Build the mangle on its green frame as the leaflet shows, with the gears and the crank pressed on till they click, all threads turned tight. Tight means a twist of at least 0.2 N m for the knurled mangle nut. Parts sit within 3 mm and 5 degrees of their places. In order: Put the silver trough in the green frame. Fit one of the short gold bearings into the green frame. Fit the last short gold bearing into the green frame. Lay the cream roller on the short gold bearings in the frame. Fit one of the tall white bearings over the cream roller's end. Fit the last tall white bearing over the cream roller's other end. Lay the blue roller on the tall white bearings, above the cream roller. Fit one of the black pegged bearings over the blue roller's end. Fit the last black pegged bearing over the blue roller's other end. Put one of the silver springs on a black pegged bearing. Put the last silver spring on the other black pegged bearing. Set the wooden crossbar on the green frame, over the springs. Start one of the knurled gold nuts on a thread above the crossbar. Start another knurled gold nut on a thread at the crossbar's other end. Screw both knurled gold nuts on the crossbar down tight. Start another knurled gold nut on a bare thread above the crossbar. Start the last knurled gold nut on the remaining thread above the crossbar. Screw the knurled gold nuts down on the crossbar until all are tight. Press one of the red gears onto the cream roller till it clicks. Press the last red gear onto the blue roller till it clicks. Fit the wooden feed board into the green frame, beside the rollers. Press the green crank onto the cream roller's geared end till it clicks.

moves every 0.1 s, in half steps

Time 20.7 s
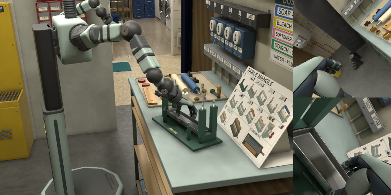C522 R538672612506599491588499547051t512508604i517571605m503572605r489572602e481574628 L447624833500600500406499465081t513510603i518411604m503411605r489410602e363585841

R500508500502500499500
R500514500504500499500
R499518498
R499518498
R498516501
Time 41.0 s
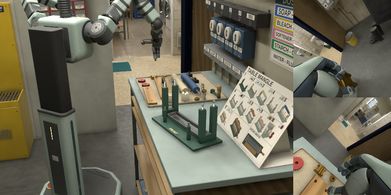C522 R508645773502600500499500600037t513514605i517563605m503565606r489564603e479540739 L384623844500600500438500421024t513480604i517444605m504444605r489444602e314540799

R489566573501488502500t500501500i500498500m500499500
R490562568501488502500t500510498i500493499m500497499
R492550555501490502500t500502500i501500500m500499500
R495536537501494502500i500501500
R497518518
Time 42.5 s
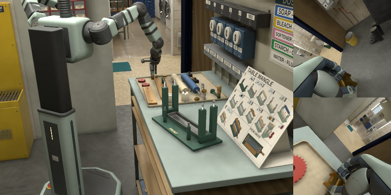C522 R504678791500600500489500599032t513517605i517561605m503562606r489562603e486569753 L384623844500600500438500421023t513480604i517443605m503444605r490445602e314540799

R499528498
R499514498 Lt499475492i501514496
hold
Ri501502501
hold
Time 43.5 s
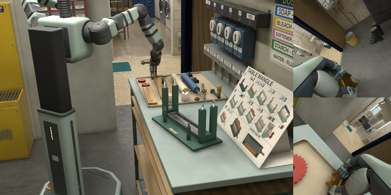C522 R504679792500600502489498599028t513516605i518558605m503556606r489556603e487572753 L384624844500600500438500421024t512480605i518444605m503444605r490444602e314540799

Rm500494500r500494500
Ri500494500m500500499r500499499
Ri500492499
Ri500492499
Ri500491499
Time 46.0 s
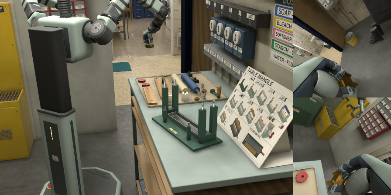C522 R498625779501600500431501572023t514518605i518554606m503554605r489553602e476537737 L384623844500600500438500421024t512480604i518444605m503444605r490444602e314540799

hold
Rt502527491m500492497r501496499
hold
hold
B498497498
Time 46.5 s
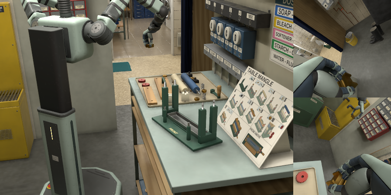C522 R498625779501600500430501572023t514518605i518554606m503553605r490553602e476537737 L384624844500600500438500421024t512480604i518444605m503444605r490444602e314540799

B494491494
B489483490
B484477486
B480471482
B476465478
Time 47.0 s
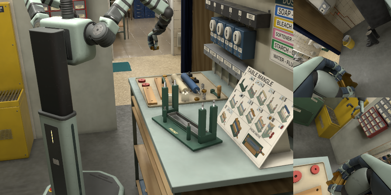C522 R507625760501600500434501575023t514518605i518554606m503553605r490553602e482537723 L396624832500600500434500425024t512480604i518444605m503444605r490444602e322540792

B472460475
B468456472
Lt502474491m501506498 B465452470
B463448467
B461445465
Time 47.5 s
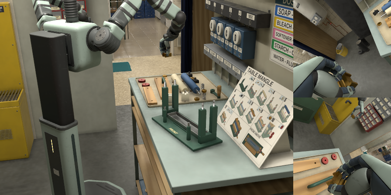C522 R523625717501600500443501582023t514518605i518554606m503553605r490553602e494537684 L421624800500600500426500432024t513480604i518444605m504444605r490444602e342540770

B459443464
Rt500527491r500496498 B458442463
B458441463
B458441463
B458442464
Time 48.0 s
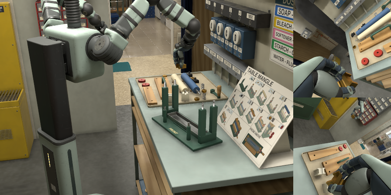C522 R537625662500600500455501589023t514518605i518554606m503553605r490553602e503537634 L448623758500600500418500443024t513480604i518444605m504444605r490444602e365540739

B460445465
B462447466
B464450468
B467454471
B471458474
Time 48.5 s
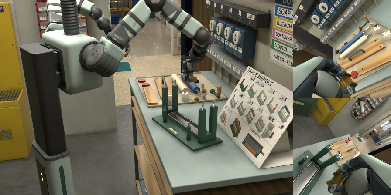C522 R542625613500600500466500594023t514518605i518554606m503553605r490553602e505537588 L465623719500600500412500453024t513480604i518444605m504444605r490444602e381540710

B474463476
B478468480
B482474484
B487481488
B492488492
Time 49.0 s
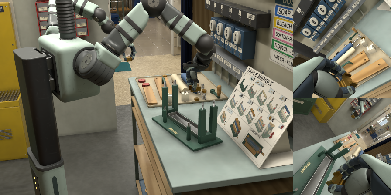C522 R543625587500600500472500596023t514518605i518554606m503553605r490553602e504537562 L472623698500600500409500459024t513480604i518444605m504444605r490444602e389540692

Rt499527491m501492496r500497499 B496494497
hold
hold
hold
hold
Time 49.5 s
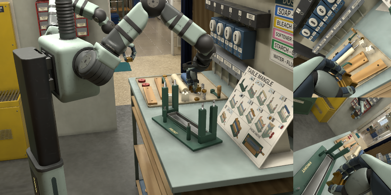C522 R543625587500600499472501596023t513518605i518554606m503553605r489553602e504537560 L472624698500600500409500459024t513480604i518444605m504444605r490444602e389540691

hold
hold
hold
R499500498 L507500489500508500500
R503500495500498500500 L518502476500518500500
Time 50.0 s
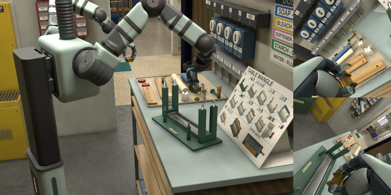C522 R543625587500600499472501596023t513518605i518554606m503553605r489553602e504537560 L474623696500600500407500463024t513480604i518444605m504444605r490444602e390540691

R506502492500496500500 L529502464500528500500
R506502492500496500500 L536502455500534500500
R505502490500494500500 L540502452502536499500
R505502490500494500500 L539502450502538499500
R507502489500494500500 L539502450500538500500
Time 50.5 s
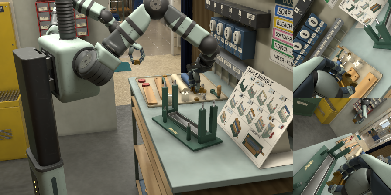C522 R545625585500600499467501594023t513518605i518554606m503553605r489553602e506539558 L484624684500600500400500494024t513480604i518444605m504444605r490444602e398540691

R509502489500494500500i499485495 L540502452500538500500
R510502486500494500500 L540502452500538500500
R510502486500492500500 L539502450500538500500
R512502486500492500500 L539502450500538500500
R512502486500492500500e514512479 L540502452500538500500
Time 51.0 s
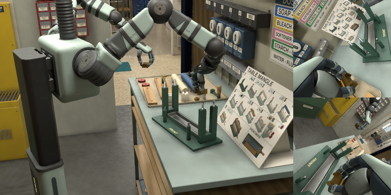C522 R549626581500600499461501592023t513518605i517554606m503553605r489553602e510542555 L495625672499600500404499529024t513480604i518444605m504444605r490444602e411540690

R512502486499492498500e513510475 L540502452499538498500
R512502486497492499500e511510476 L539502450499538498500
R510502486498492501500 L539502450502536499500
R510502486500492500500 L540502452502536499500
R509502489500492500500 L540502452500538500500
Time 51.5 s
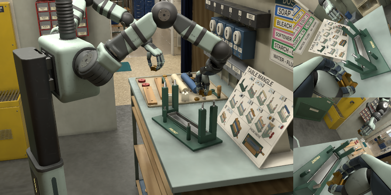C522 R552626578500600498454501589023t513518605i517554606m503553605r489553602e513545549 L506625659500600501420499560024t513480604i518444605m504444605r490444602e425542686

R507502489500494500500 L540502452500538500500
R506500492500496500500 L540504452499538498500
R504500492500496500500 L539502450499538498500
R505502494500496500500 L538502453500536500500
R505502494499496498500 L534502456502534499500
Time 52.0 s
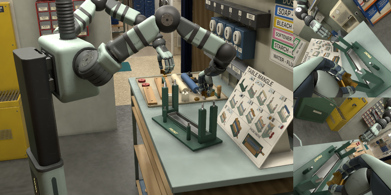C522 R555627576500600498450501587023t513518605i517554606m503553605r489553602e515548546 L517626646500600500446499584024t513480604i518444605m504444605r490444602e440547679

R503500495e503502489 L527502465501528497500
R499500496500498500500e502502485 L519500473499520498500
R497498499500498500500 L508500487500510500500
hold
hold
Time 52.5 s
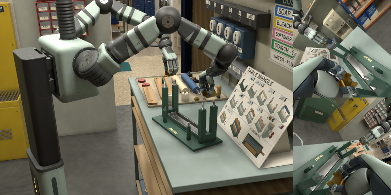C522 R555627575500600498449502586023t513518605i517554606m503553605r489553602e515549544 L521626641500600501457499590024t513480604i518444605m504444605r490444602e447550674

hold
R496500499
R496502499 L496502499
R496514499500498500500 L491514497500502500500
R494526500 L486528496501504502500
R496536501 L489542497
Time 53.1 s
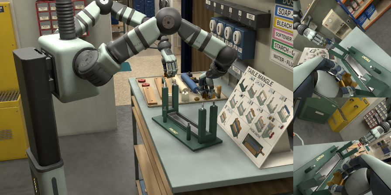C522 R555630575500600498448502585023t513518605i517554606m503553605r489553602e516550545 L520629641500600501458499591024t513480604i518444605m504444605r490444602e447551675

R496542501 L493548498
R497538499 L496544499
R496528499 L497534499
R496514499 L497518499
hold
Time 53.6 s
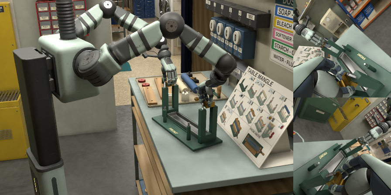C522 R555638575500600498448502586023t513518605i517554606m503553605r489553602e518554547 L519639641499600501458499591024t513480604i518444605m504444605r490444602e450555675

hold
Lr500505498
hold
hold
R497498503 L499500503
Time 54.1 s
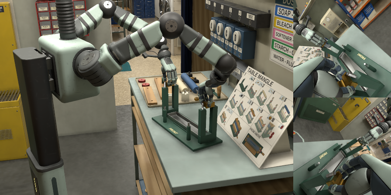C522 R555638575500600498448502586023t513518605i517554606m503553605r489553602e518554547 L519639641499600501458499591024t513480604i518444605m504444605r490445602e450555675

hold
L496500501
hold
hold
R497502499503500501500 L499498498498500501500
R497504499504500501500 L501498497497502503500
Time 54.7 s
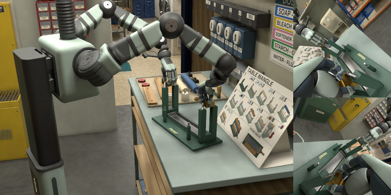C522 R555638576499600498448501585023t513518605i517554606m503553605r489553602e519554547 L520638641499600500458499591024t513480604i518444605m504444605r490445602e450555675

R499508498 L503502497
R499508498502500499500 L503504497499502503500
R498510501 L499508498
R496512501 L497510499
R496514501 L496514499
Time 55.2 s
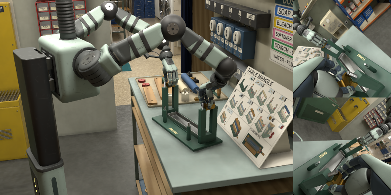C522 R555640575499600500448499585023t513518605i517554606m503553605r489553602e520556547 L520640640497600499460500592024t513480604i518444605m504444605r490445602e452558675

R497516499 L496518499
R497522499 L496524499
R496524499 L496526499e506520506
R496516499 L496518499
hold
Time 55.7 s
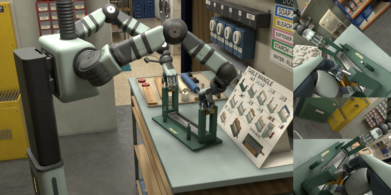C522 R555645575499600500448499585023t513518605i517554606m503553605r489553602e521559547 L520645640497600499460500591024t513480604i518444605m504444605r490445602e453561676

hold
hold
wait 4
Ri500485495m500506499r500506500
Rm501505499r502506499
Rt501526492i499485495m501505499
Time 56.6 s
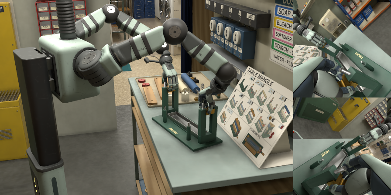C522 R555645575499600500448500586025t513519604i518555606m504557604r490557602e521559547 L520645640497600499460500591024t513480604i518444605m504444605r490445602e453561676

Ri499483494m501506500r501507500 Lr500503499
Rm500508501r499508501
Ri499482494m499508501r498508501
hold
hold
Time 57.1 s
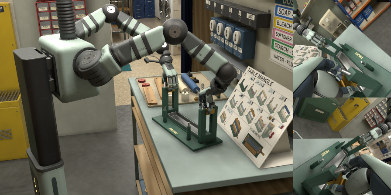C522 R555645575499600500449500586029t513520604i518556606m504567605r489567602e521559547 L520645640497600499460500591024t513480604i518444605m504444605r489444602e453561676

hold
hold
Lm500494500r500493500
Lm501495499r501493500
Lt501475491m501495499r502493500
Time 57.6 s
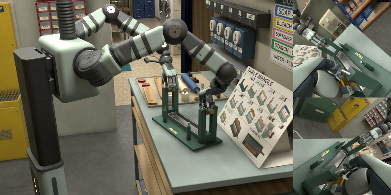C522 R555645575499600500449500586029t513520604i517556606m503568605r489568602e521559547 L520645641497600499459499591025t513479604i518442606m504440604r490440602e453561676

Lm500494500r501493500
Lt501477492i500516495m500493501r499494500
hold
Lm500498500
hold
hold
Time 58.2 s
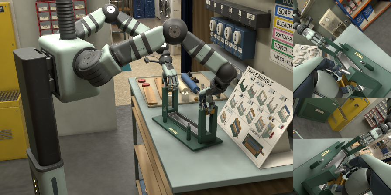C522 R555645575499600500449500586029t513520604i517556606m503568605r489568602e521559547 L520645641497600499459499591028t513478604i518442606m505433605r489432602e453561676

R492500500509500489500t500515496i500489497r500501500 L495498497507502487500t500486496i500510497
R490500501514500477500 L492498496513502475500
R489498499516498470500 L492496494516500470500
R489498499515498468500 L492498496515500468500i499510498
R491498499515498468500 L492498496515502468500
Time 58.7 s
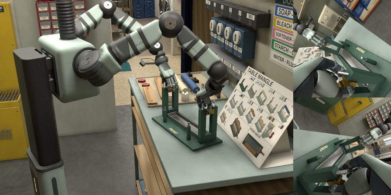C522 R555646575518598511449500586030t513519604i518556606m503568605r489568602e518553551 L520645640516598509459498591029t513479604i519442605m505433604r489432602e450555675

R491498499516500470500t500510498i499491497 L492498496516502470500t500490498i499508498
R491500499516500470500 L492500496516500470500
R491500499515500468500 L492500496515500468500
R491500499515498468500 L492500496515500468500
R491500499516498470500 L492500496516500470500
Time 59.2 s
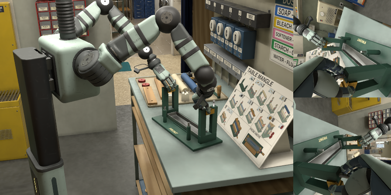C522 R554645575544586524449503586031t513518605i517555606m503568605r489568602e516549550 L520645640543588522459497591029t513480604i518442605m505433604r489432602e447551675

R492502496516500470500 L492502496518500471500
R492502496516500470500e505504463 L492502496518500469500e502508506
R492502496514500471500e505508450 L493502498516502470500
R493504498516500470500 L493504498516502470500
R493508498516500470500 L493508498516500470500
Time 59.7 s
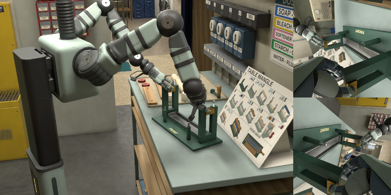C522 R554645575566567535450504586031t513518605i517555606m503568605r489568602e517552540 L519645640565568533458495591029t513479604i518442605m505433604r489432602e448553676

R493514498514500472500e512534450 L493514498514498472500
R495528497507500483500e509536449 L492528500510500484500
R496540499502500493500t501509498e513540467 L494544500505500494500
R496552499 L496554499
R496560499 L496560499
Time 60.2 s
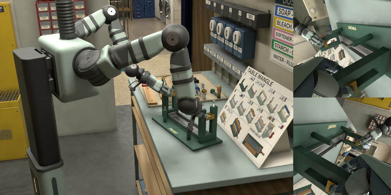C522 R554653575574555539450505586031t512518604i517555606m503568605r489568602e521562531 L519653640573557538457495590029t512479604i518442605m505433604r489432602e453564678

R496562499 L494564500
R496560499 L494562500
R496550499 L494552500e511550503
R496538499 L494540500e507538502
R496524499 L494526500e504524501
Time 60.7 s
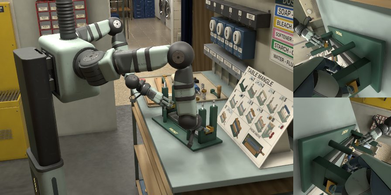C522 R553667575574555539450505586031t512518604i517555606m503568605r489568602e525576530 L519667640573557538457495590029t512478604i518441605m505433604r489432602e457578678

R496514499 L496514499e502516499
L495506497
L494504500
R497502499
L496502499
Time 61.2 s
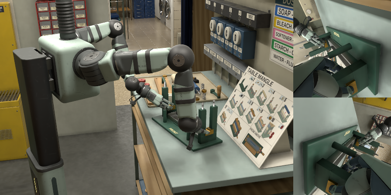C522 R553669575574555539450505587031t512518604i517555606m503568605r489568602e525578530 L519669640573556538457495590029t511478604i518441605m505433604r489432602e457580678

Rt501507499i500494498 L496502499t501493498i500507498
Rt500502500i500498500 Lt500498500i500502500
Rt500499500i500501500 Lt500501500i500499500
Rm500501500r500501500 Lm500499500r500499500
Rt500499500i500501500m500502500r500502500 Lt501501500i500499500m500498500r500498500
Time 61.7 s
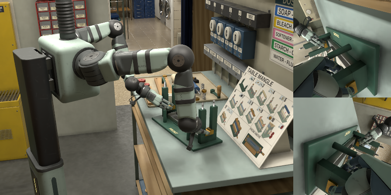C522 R553669574574555539450505586034t512516605i516557606m503568605r489569602e525578529 L518669640573557538457495590032t511480604i518439606m505432604r489432602e457580678

Rt500499500m500502500r500502500 Li500499500m500498500r500498500
Rt500497500i500503500m500504500r500504500 Lt500503500i500497500m500496500r500496500
Rm500502500r500502500 Lt500503500i500497500m500497500r500497500
Ri500503500 Lt500503500m500499500r500499500
Rt501499500i501505500m500499501r500498500 Lt501504500i500497500r500501500
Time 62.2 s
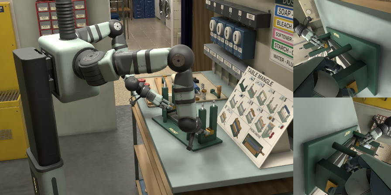C522 R553669574574555539450505586040t512513605i516560606m503571605r489572602e525578530 L518669640573557538457495590038t511483605i518436606m505429604r489428602e457580678

R498496501i501506500m500498501 L498496501t501504500m499502501r500502500
R493476498i501505499r501497500 L493478498r500503500
R486452494m500497500r501497500 L486452494m499502501r500503500
R473428487m500497500r500497500 L473428487m499503500r500503500
R461410483m500497500r500497500 L465412482r500503500
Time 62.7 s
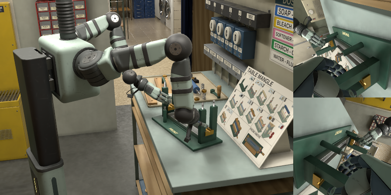C522 R550657573574555539450505587041t512513605i518566605m503568605r489568602e523568529 L515657638573557538457495590041t512487604i518434606m503432605r489432602e455571678

R453404477e459406481 L455408476m500503500e464410499
R446408473e447408472 L448408474
R444410474m500499500 L444408474
R449406476503502501500 L443410480498498501500
R471400488506508505500 L448426516493494504500
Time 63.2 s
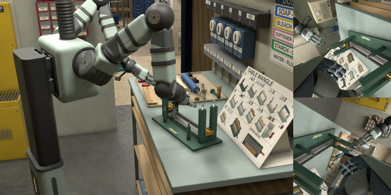C522 R537632566574555539452503587040t512513605i518566605m503566605r490566602e509543526 L501633632572557538457495590040t512487604i518434606m503434605r489434602e443545674

R497396505509514508500 L456444555490490507500
R520398523509518510500 L467468590486486510500
R535404533512522511500 L477488608485484511500
R545418538515526514500 L482496610485484511500
R546440540515530516500 L479496609485484511500
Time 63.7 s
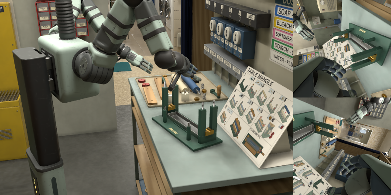C522 R545607573574560530470490595040t512513605i518566605m503566605r490566602e491526536 L494627657561569539445502584040t512487604i518434606m504435605r489434602e417539687

R538482543517530516500 L469496604485484513500
R529524546517530516500 L457496599483482514500
R520564544515528516500e559536534 L442494589483482514500
R512582540515526514500e572552528 L431494576485482511500
R506568525511518509500 L434496552488486508500
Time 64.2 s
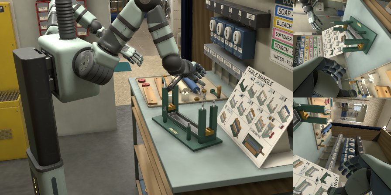C522 R552618584572567520498474596040t512513605i518566605m503566605r490566602e499531546 L480625681547581536432507573040t512487604i518434606m504435605r489434602e391541692

R502540512506510505500 L446500529490490507500
R500524506503506501500 L453500517492492507500e500456458
R500522506503506501500 L453500517494492506500e539426436
R501518504 L440498523494492508500e552424423
R500508500501502502500 L417496530490488509500e546440427
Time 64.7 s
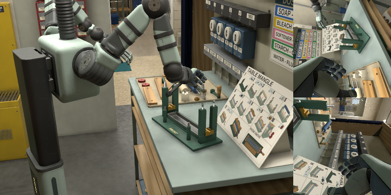C522 R552624586571568518503472596040t512513605i518566605m503566605r490566602e506537547 L465625687539586533426508567040t512487604i518434606m504435605r489434602e390530681

L401494537486486510500e534456439
L396494536486484509500e522474462
L413498531488486508500e516488478
R500502500 L436502522490490507500e516494491
L460502514494494506500e511498496
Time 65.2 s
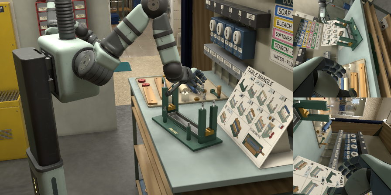C522 R552624586571568518504472596040t512513605i518566605m503566605r490566602e505536548 L443623695529592527418509557040t512487604i518434606m504435605r489434602e396524671

hold
L496502499
hold
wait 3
R500502500 L499502498
hold
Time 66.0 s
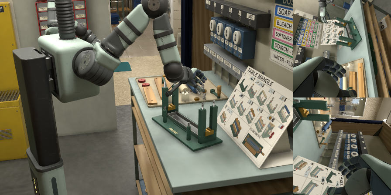C522 R552624586571568518504472596040t512513605i518566605m503566605r490566602e506536548 L443623695528592526418509556040t512487604i518434606m504435605r489434602e397523671

R499502498
hold
L497502499
hold
B501504500
B504510500
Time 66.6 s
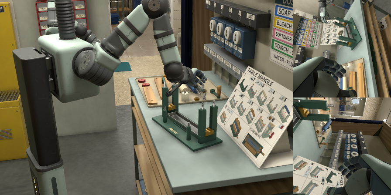C522 R552624587571568518504471596040t512513605i518566605m503566605r490566602e506537548 L443623696528592527418509556040t512487604i518434606m504435605r489434602e397524671

B506517499
B509524499
B511531499
B513537499
B515542499
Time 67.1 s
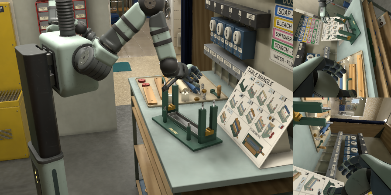C522 R549624603571568517504471596040t512513605i518566605m503566605r490566602e502537562 L440623712528592526418509557040t512487604i518434606m504435605r489434602e394524686

B517547499
B519552498
B520557498
B521560498
B523563498
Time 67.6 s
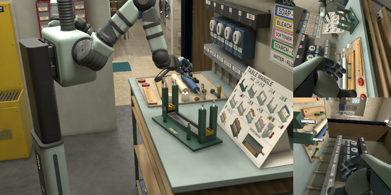C522 R542624633571568517504472596040t512513605i518566605m503566605r490566602e496537591 L434624743528592526418509557040t512487604i518434606m504435605r489434602e389524715

B524565498
B524566498
B524566498
B524567498
B524567498
